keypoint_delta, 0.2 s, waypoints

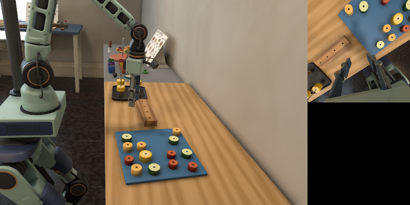R -45 431 957, 0 100 1, -18 1 -98, 60. Base. Camera 578, 4 42 91, 100 -9 0

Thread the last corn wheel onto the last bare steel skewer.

R528527402511500495493499500 B500501500
